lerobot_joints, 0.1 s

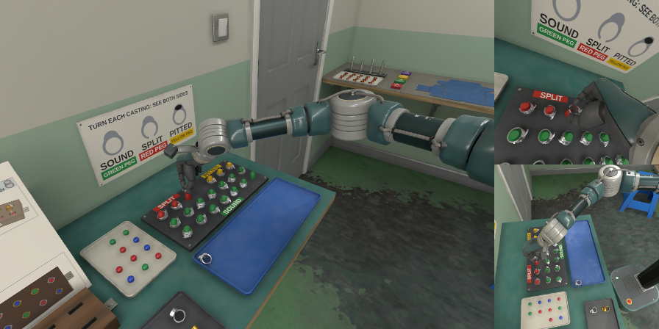R joints 83 34 -94 64 55 -57 74, 748 -204 58, 7 14 -99, 89 -46 0, 10, tips 15 30 125, 15 65 126, 6 44 72, -10 40 64, -22 40 58. Torso joints 667. Base. Camera 322 292 550, 35 -76 -55, -90 -43 1
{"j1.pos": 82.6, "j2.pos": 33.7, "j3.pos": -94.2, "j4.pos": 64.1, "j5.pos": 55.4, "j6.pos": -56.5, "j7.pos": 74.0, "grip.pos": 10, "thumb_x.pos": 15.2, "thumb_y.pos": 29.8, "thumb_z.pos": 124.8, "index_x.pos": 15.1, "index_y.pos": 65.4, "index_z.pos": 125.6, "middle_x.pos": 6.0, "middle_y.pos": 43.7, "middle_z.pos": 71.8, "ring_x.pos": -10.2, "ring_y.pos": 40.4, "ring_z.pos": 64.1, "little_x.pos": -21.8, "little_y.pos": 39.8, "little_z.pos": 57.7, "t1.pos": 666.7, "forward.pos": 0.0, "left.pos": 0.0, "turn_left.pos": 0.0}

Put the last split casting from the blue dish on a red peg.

{"j1.pos": 82.6, "j2.pos": 33.5, "j3.pos": -94.4, "j4.pos": 64.2, "j5.pos": 55.0, "j6.pos": -56.9, "j7.pos": 74.7, "grip.pos": 0, "thumb_x.pos": 15.5, "thumb_y.pos": 32.7, "thumb_z.pos": 124.2, "index_x.pos": 15.2, "index_y.pos": 63.1, "index_z.pos": 125.0, "middle_x.pos": 5.8, "middle_y.pos": 43.5, "middle_z.pos": 72.0, "ring_x.pos": -10.2, "ring_y.pos": 40.4, "ring_z.pos": 64.0, "little_x.pos": -21.1, "little_y.pos": 39.3, "little_z.pos": 58.2, "t1.pos": 666.7, "forward.pos": 0.0, "left.pos": -0.1, "turn_left.pos": 0.0}
